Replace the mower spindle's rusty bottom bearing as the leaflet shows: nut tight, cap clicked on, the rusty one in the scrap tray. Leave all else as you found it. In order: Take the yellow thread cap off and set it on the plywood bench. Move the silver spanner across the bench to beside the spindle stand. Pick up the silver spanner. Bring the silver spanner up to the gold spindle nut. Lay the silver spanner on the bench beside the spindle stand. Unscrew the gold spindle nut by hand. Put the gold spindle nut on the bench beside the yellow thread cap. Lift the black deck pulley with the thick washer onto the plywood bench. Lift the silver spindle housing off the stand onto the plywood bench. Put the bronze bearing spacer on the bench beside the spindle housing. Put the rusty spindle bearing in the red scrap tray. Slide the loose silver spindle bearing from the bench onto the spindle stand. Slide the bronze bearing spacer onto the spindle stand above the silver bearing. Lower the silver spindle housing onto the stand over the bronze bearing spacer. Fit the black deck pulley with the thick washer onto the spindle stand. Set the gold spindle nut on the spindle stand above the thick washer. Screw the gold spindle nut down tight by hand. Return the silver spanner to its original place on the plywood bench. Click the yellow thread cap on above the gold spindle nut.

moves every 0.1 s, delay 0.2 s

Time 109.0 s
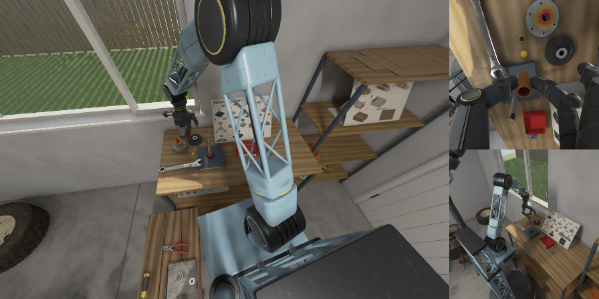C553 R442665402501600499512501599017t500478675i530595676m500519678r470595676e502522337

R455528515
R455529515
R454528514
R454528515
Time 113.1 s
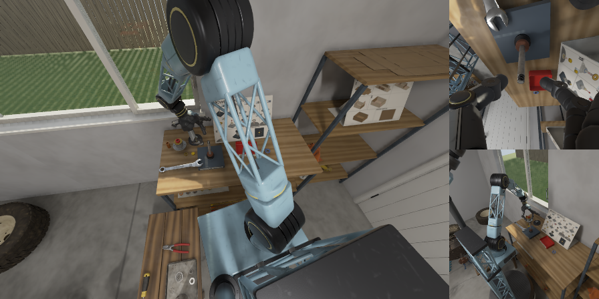C553 R470660393545589495512500599054t500460676i530624657m500538678r470624657e494522330

hold
hold
hold
R500510500499501499500
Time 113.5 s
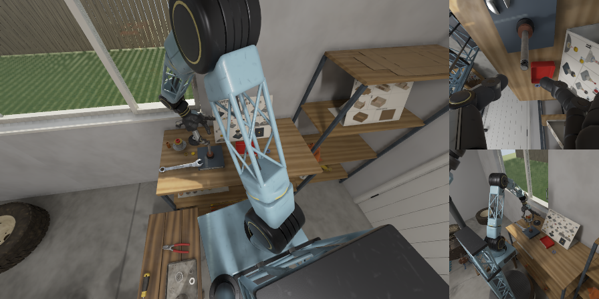C553 R475658391548588495512500599054t500460676i530624657m500538678r470624657e496520328

R500521500
R500532500
R500536500
R500538499
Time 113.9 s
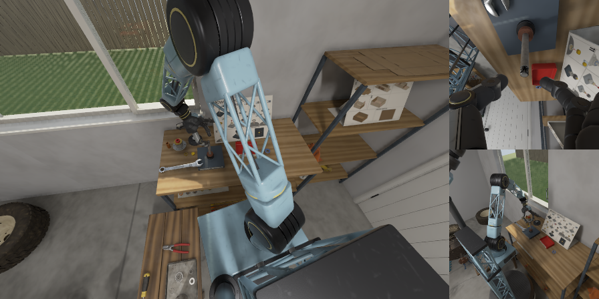C553 R475664391549587493513501599054t500460676i530624657m500538678r470624657e494522330

R500538500e488517518
R500534500
R501530500
R500527500
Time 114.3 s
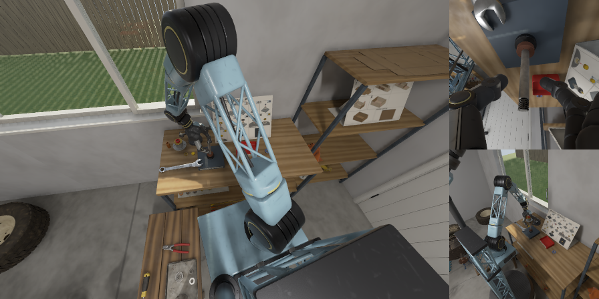C553 R475681391549587493513501599054t500460676i530624657m500538678r470624657e487531339

R500525500
R500523500
R500520499
R500517499
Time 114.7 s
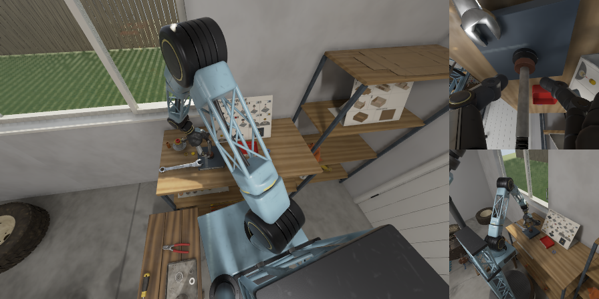C553 R475691391549587493513501599054t500460676i530624657m500538678r470624657e482536344

R500513500
hold
hold
hold
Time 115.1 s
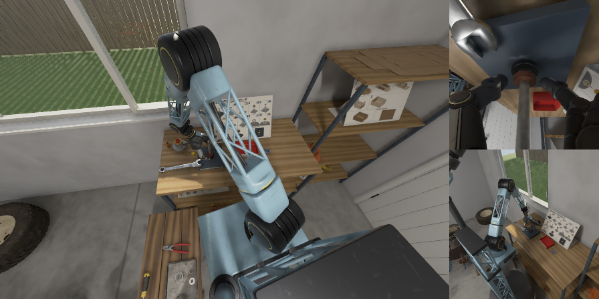C553 R475697391549587493513500599054t500460676i530624657m500538678r470624657e480540346

R500500500
Rt500502500m500498500
Rt500505500m500494500
hold
Rt500505500m500494500
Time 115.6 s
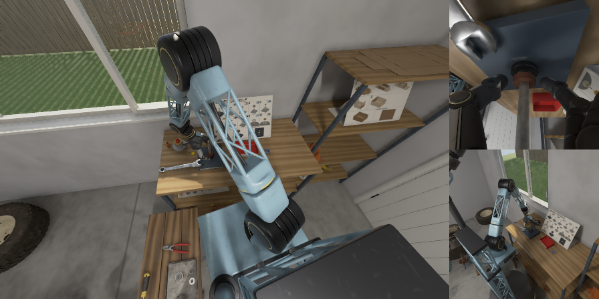C553 R475697391549587493513500599053t500461676i530624657m500537678r470624657e480540346

Rt500505500m500494500
Rt500505500m500494500
Rt500505500m500494500
Rt500505500m500499500
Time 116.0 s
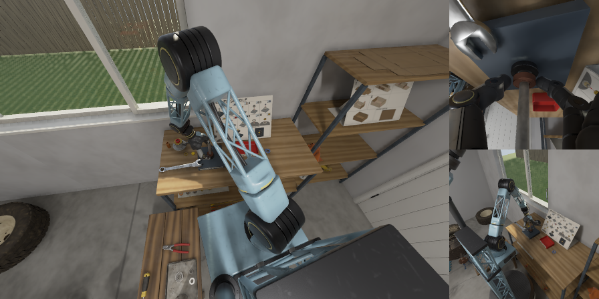C553 R475697391549587494513500599040t500467676i530624657m500530678r470624657e480539346

Rt500501500m500498499
Rt500504499i500498501m500492498r500498502
Rt500507498i500494505m500486496r500494505
Rt500509497i500493506m500483495r500493506
R500499500i500492506r500492506
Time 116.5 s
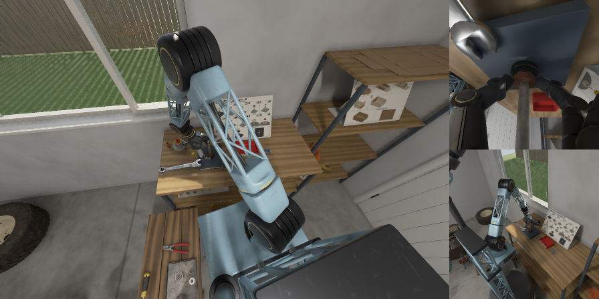C553 R475697391549587494513500599035t500470676i530623658m500528678r470624658e480539346

R500492500t500510497i500492506m500483495r500492506
R500485500i500492506r500492506
R501482499500500502500i500492505r500492505
R501483499500500505500i500492505r500492505
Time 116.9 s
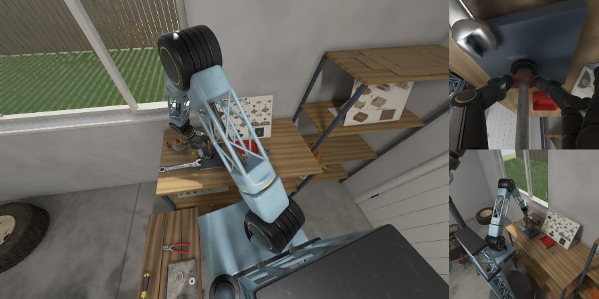C553 R475695391549587494513500599033t500470676i530614666m500527678r470614666e480539345

R502483500501500510500i500492505r500492505
R503484499502500516500i500492505r500492505
R503485499502500519500i500492504r500493504
R503485499502500520500
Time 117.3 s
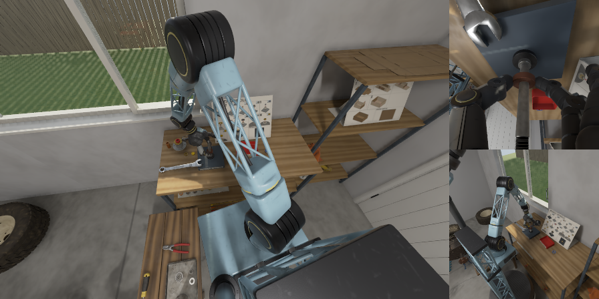C553 R476688391537593495512500599033t500470676i530603672m500527678r470603672e491529341

R503485499502501520500
R503484499502501520500i500496501r500498501
R503485499502500519500
R503485499501500517500e537486489
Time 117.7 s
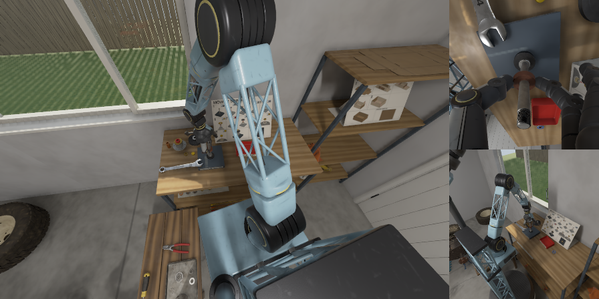C553 R476683391513599498512500599033t500471676i530597675m500527679r470599675e504522337

R502479500501500511500e525487484
R501471500500501504500
R500466500499501498500
R499465500499500495500
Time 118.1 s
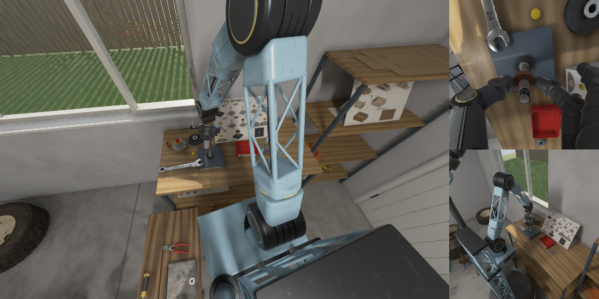C553 R476675391494600501512500599033t500471676i530594676m500527679r470598675e518515332

R499465500499500495500
R501467501499501496500
R511481503499507497500
R521497506499514499500
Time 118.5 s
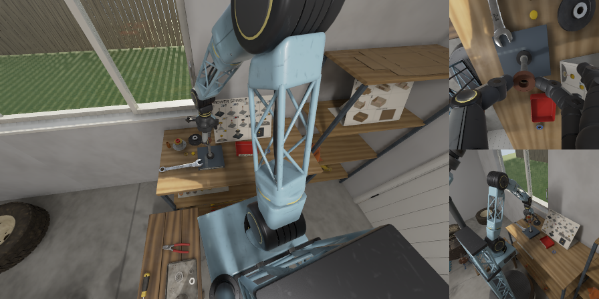C553 R477659391500600500513500599033t500471676i530594676m500527679r470598675e521510320

R527508508500518500500
R530510508500519500500
R530511507500519499500
R530511508500519499500
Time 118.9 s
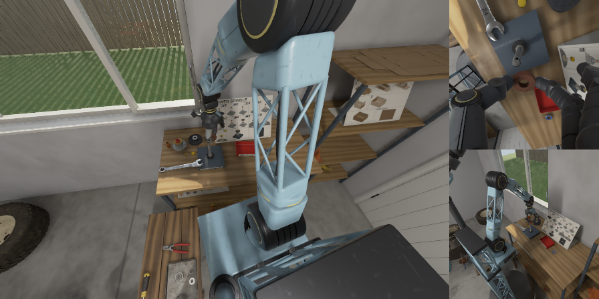C553 R486660394500600499535501594033t500471676i530594676m500527679r470598675e522510320

R530512508500519500500
R530513507500519500500
R530514507501519500500
R529515508501519500500
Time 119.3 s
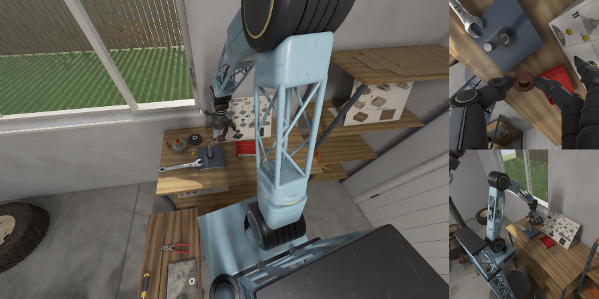C553 R497664397500600499557501582033t500471676i530594676m500527679r470598675e523510322

R529516507500519500500
R530518508500519499500
R529520508501519499500
R529521508501520500500
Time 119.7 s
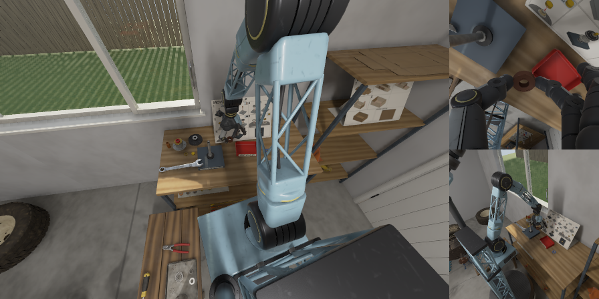C553 R511672400500600499579501561033t500471676i530594676m500527679r470598675e524513329

R530522507500520500500
R530524507500519500500
R529525507501519499500
R529524507501519499500
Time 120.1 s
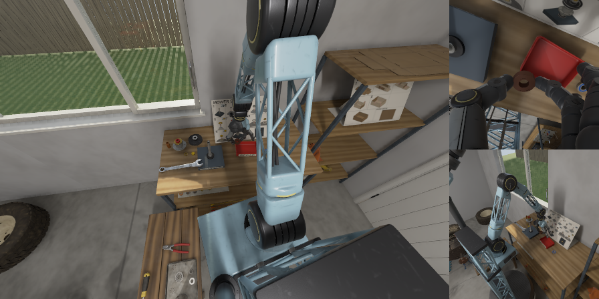C553 R523681403500600499593501536033t500471676i530594676m500527679r470598675e525517338

R529523507501518499500
R528522507501517500500
R522519506501514500500
R516513504500510500500
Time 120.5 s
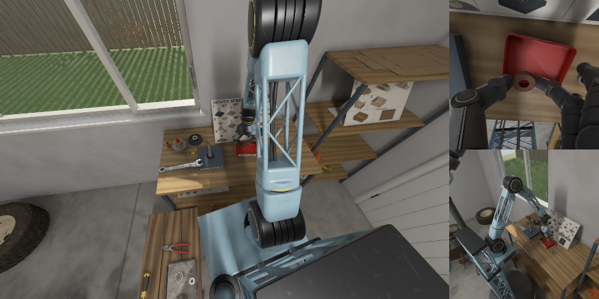C553 R534690406501600499599500514033t500471676i530594676m500527679r470598675e526522345

R508506502500505499500
hold
hold
hold
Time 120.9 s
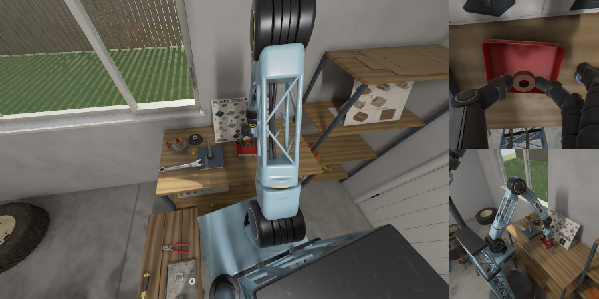C553 R539695407501600499600499501033t500471676i530594676m500527679r470598675e528526351

R500509503501501501500
R500518505
R501524505
R500523502e507514518
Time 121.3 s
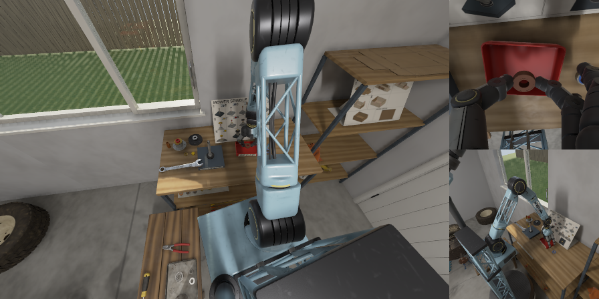C553 R540697408500600500600500500033t500471676i530594676m500527679r470598675e528526352

R500519500
R501514500
R500507500
hold
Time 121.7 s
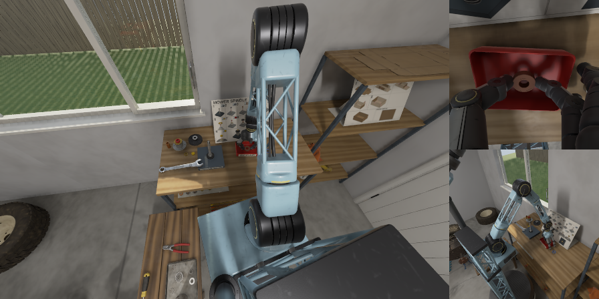C553 R540706409500600500600500500033t500471676i530594676m500527679r470598675e530532359

hold
R500502500t500507498m500487496r500499500
Rt500502499m500496499
Rt500499500m500501500r500501500
Rr500501500
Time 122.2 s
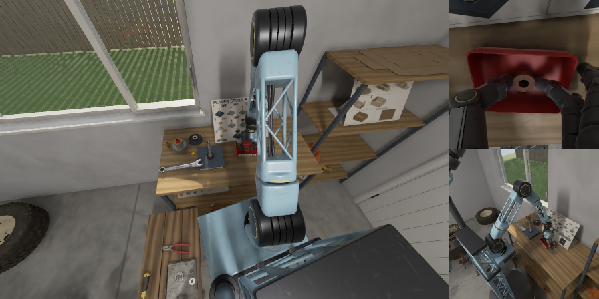C553 R540707409500600500600500500033t500470676i530594676m500527678r470598676e531533360

R500501500m500501500
R500499500500499500500t500499500m500502500
R500490500t500497500i500504498m500504500r500503498
R500480500t500493500i500512494m500507500r500511494
R500474499t500495500i500516491m500506500r500518488
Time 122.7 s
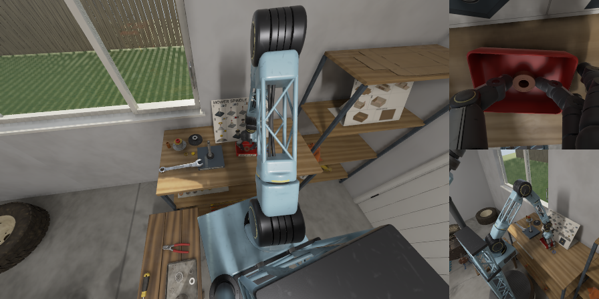C553 R540707409500600500600500501037t500468676i530594676m500529678r470598675e531532359

R500477499500501500500t500497500i500521488m500503500r500519487
R500486500i500515491r500515489
Ri500511492r500510492
Ri500507494
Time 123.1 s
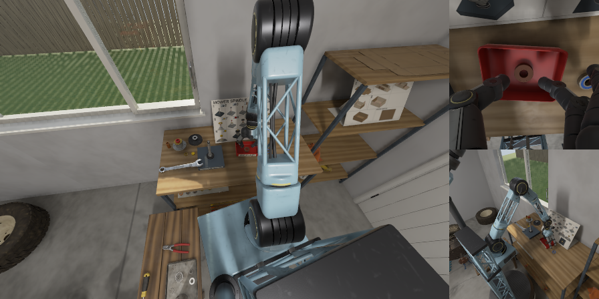C553 R540697409500600501600500500048t500463676i530614665m500535678r470617664e530527353

Ri500506495r500502498
Rr500504496
Rt500492503m500507502
Rt500474506m500526505
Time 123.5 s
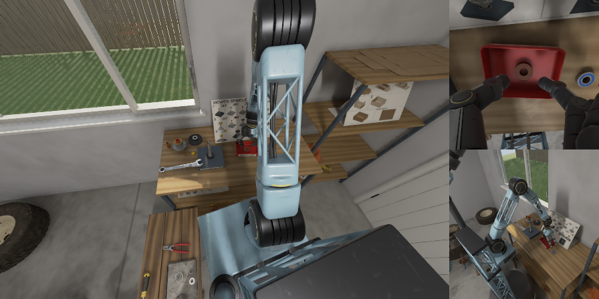C553 R540697409500600500600500500048t500463676i530624658m500535678r470621660e530527353

Rt500456504m500542503
Rt500452498m500542499
Rt500466495m500533495r500503497
Rt500481495
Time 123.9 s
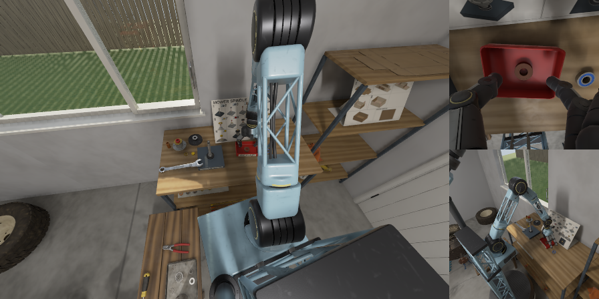C553 R540697409500600500600500500092t500443682i530624657m500558683r470622660e530527353

Rt500491496r500505496
Rt500496498
Rt500500499m500499500r500503497
R502498500500498500500t500504500m500495500
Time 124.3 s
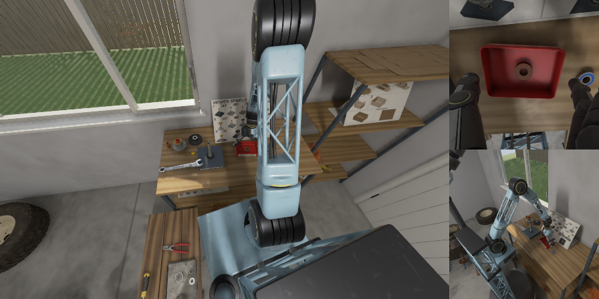C553 R540697409500600500600500500152t500409677i530624657m500590679r470622660e530527353

R505496500500496500500t500507500m500492500
R508494499500495500500t500510499m500490499
R510493499500494500500t500510499m500490499
R511493499500493500500t500509499m500490499
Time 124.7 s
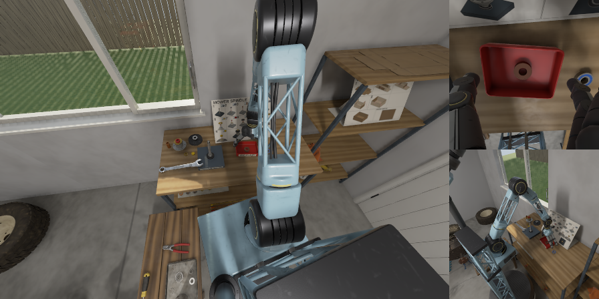C553 R541696409500600500600500504146t500414677i530624657m500583679r470625657e531526352

R513493499500492500500t500507500m500490500
R514493498500491500500t500506500m500489500
R514493498500490500500t500506500m500489500
R515494498500490500500t500507500m500489500
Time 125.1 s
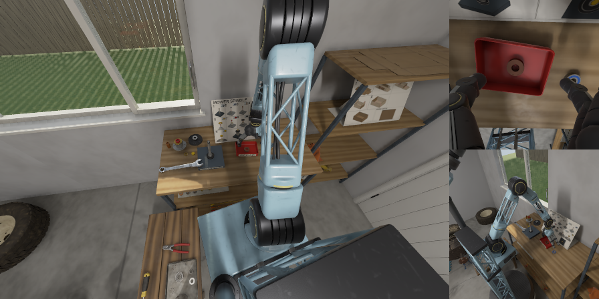C553 R546693409500600501599500515123t500424676i530624657m500571678r470625657e536524349

R515495499499490500500t500508499m500489500
R515497499499491500500t500508499m500488500
R515498499500491500500t500508500m500488500
R515499498500490500500t500508500m500488496
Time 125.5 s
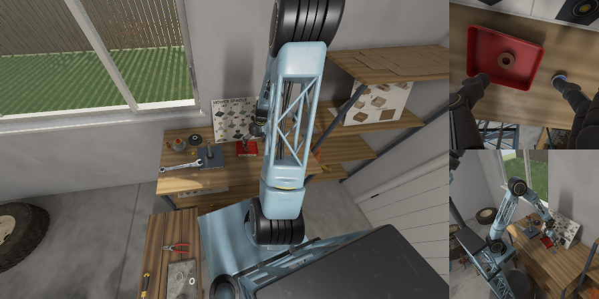C553 R551691408500600500596500527105t500431676i530624657m500559678r470625657e539523348

R515499498500490500500t500509500m500488490
R514500498500491500500t500510500m500489486
R514501499500491500500t500510500m500495491
R515503498500491500500t500510499m500496493
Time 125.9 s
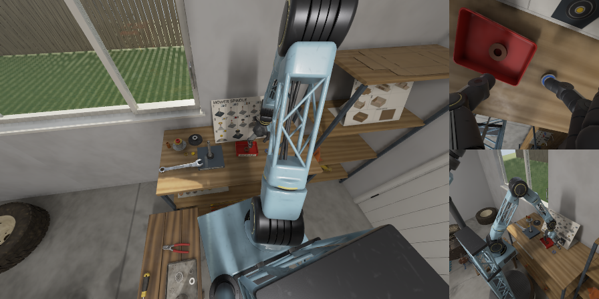C553 R558690407500600500591500542076t500441676i530624657m500541671r470625657e546523347

R515504499500490500500t500510494m500497495
R515505498500490500500t500511489
R515506499500490500500t500511485
R514507499500491500500t500510490m500497498
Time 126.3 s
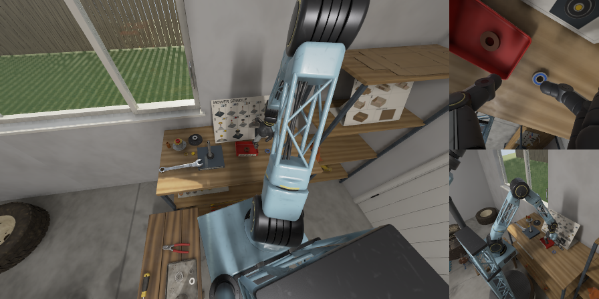C553 R563691407500600500585500553061t500451675i530624657m500535662r470625657e550523347

R515508499500491499500t500510499i500497502m500488495r500495504
R514509498500491499500t500497501i500500499m500501500r500501500
R513509498500492500500t500498496i500501499r500501499
R511508499500493500500t500498495
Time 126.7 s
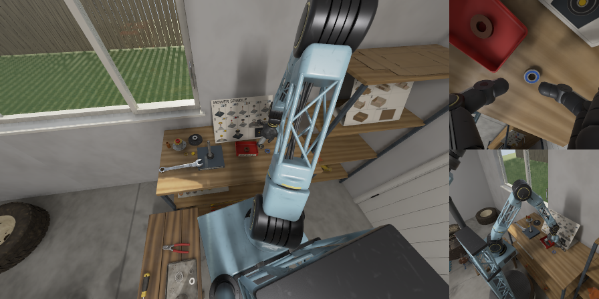C553 R569694406500600500577500564042t500465662i530624658m500531659r470624658e555525349

R510507499500494500500m500503501
R507506499500495500500
R505505499500497500500
R503503499500498500500
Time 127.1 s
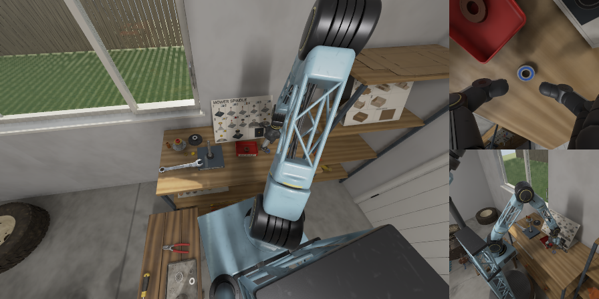C553 R574697406500600500569500572047t500464658i530625657m500534660r470624657e560527351

hold
hold
hold
R500509501
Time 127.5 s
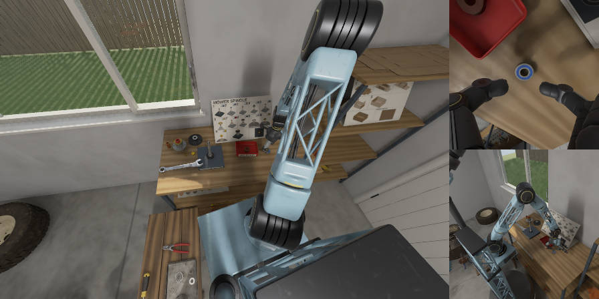C553 R576699405500600500567500574047t500464658i530625657m500534660r470624657e561528352

R500518501
R500524500
R500522500501500500500
R500517500
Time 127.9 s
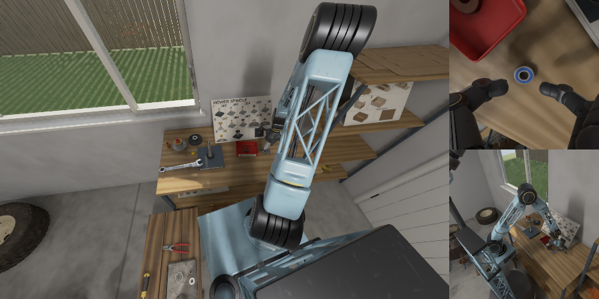C553 R576704405500600499567500574047t500464658i530625657m500534660r470625657e562531354

R500512500
R500507500
hold
hold
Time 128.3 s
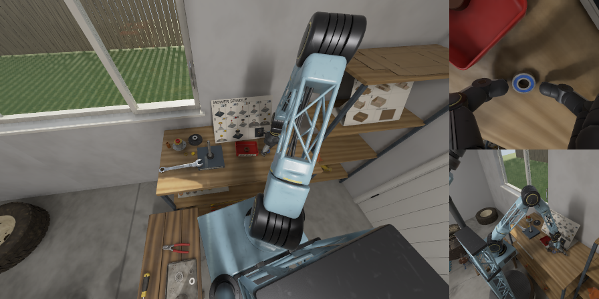C553 R576710405500600500567500574047t500464658i530625657m500534660r470625657e563535359

hold
Rt500503500m500497500
Rt500504500m500495500
hold
Rt500504500m500495500
Rt500506500m500495500
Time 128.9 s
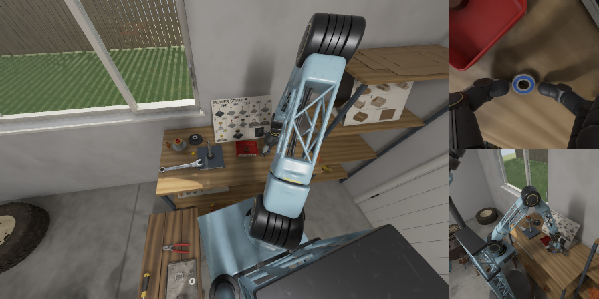C553 R576711406500600500567500574040t500467658i530625657m500530660r470625657e563536360

Rm500495500
Rt500504500m500495500
Rt500499500m500500501
Rt500500499i500499501m500497499r500499501
Rt500502498i500493506m500495497r500494505
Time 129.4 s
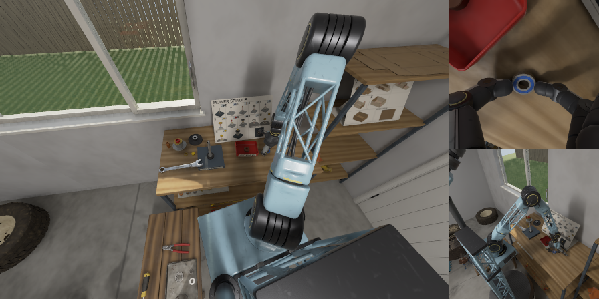C553 R576711406500600500567499574031t500471658i530625657m500526660r470625657e563536360

Rt500502499m500495498r500493506
R500499500t500503499i500492506m500494498r500492506
R500498500t500504499i500493505r500492506
R500497500t500505498i500492506m500493498r500492506
Rt500506498i500492505m500492497r500493505
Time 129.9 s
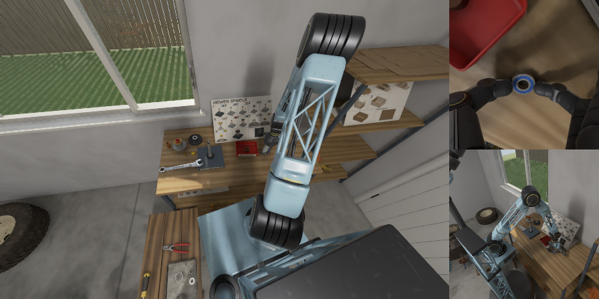C553 R576711406500600500567500574031t500470658i530618663m500525660r470618662e563536360

R500498500i500492505m500491497r500492505
R500498500t500507497i500492505m500490496r500492505
R500497500i500492505m500489495r500492505
R499496499i500492505r500492505
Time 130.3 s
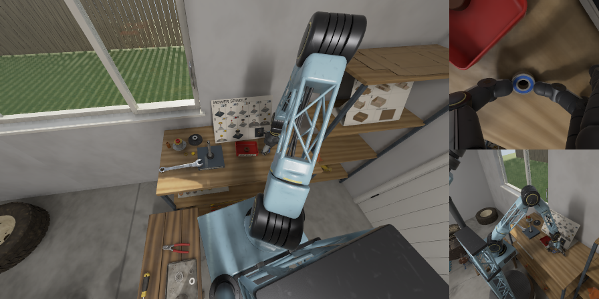C553 R576710406500600500567500574031t500471658i530607670m500525660r470608669e563535359

R500495500i500493503r500493504
R500493500
R500491500
R500490499i500498501r500498501
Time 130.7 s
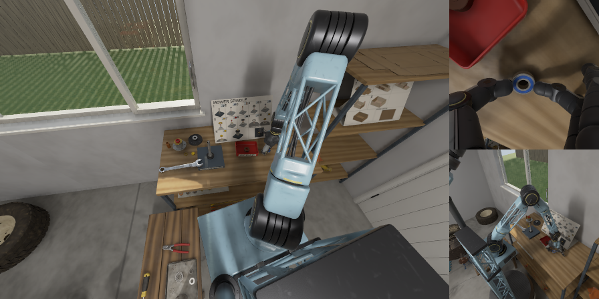C553 R576708406500600500567499574031t500471658i530598675m500525660r470599675e563534358

R500490500
R495489499500499500500
R485487498500497500500
R472483496500494500500
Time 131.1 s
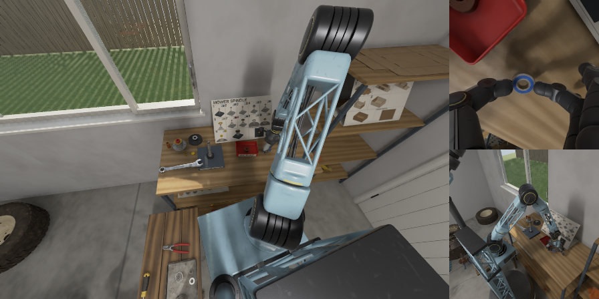C553 R576705405500600500567499574031t500471658i530596676m500525660r470597676e562532356

R461479494499492500500e479483484
R455475494499491500500e476481480
R452473493500490500500e475481478
R451473493500490500500e475482478
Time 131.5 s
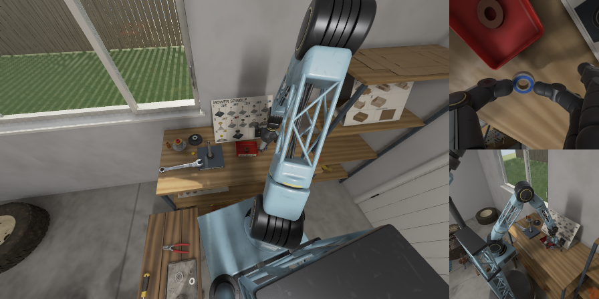C553 R566698404500600500561500579031t500471658i530595676m500525660r470597676e556526350

R451475492499490500500e477484478
R451476493499490500500
R451476493499491500500
R450476493500491501500
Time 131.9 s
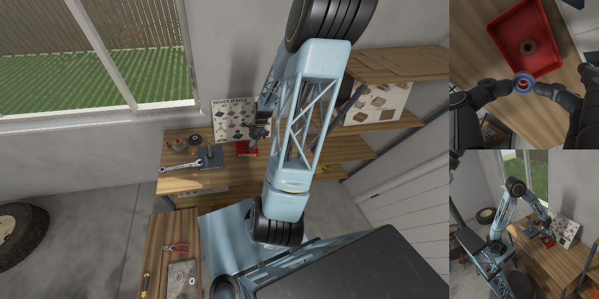C553 R543686401501600500548499588031t500471658i530595676m500525660r470597676e543517339

R449477493500491501500
R450477493499492500500
R449478493499492500500
R449479493499492501500
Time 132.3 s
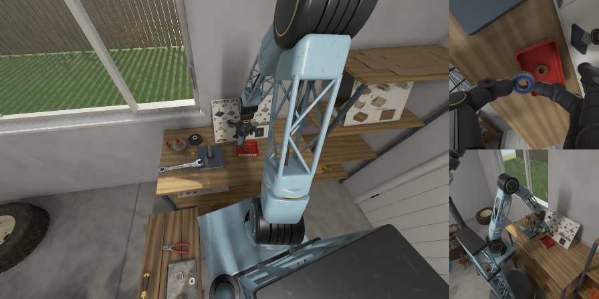C553 R522676398501600501536499593031t500471658i530595676m500525660r470597676e535513330

R450479492500492501500
R449479492500492500500
R449480493500492500500
R449481493499492501500
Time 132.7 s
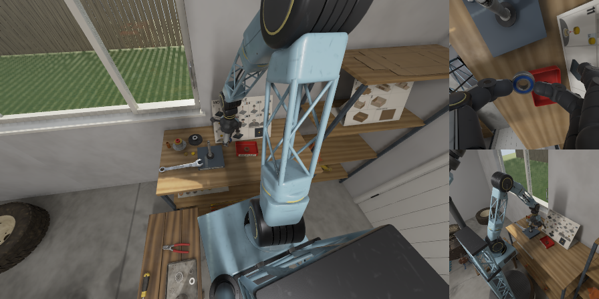C553 R504668395501600500527500596031t500471658i530595676m500525660r470597676e530511325

R452481493499493501500
R460488494500494501500
R475501497
R489509499499498500500
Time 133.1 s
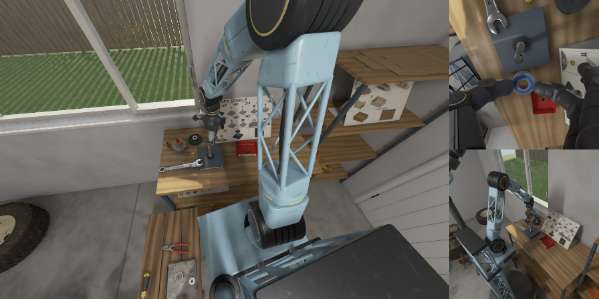C553 R481659392501600500515500599031t500471658i530595676m500525660r470597676e523510321

hold
R500501500500500501500
R501499499
hold
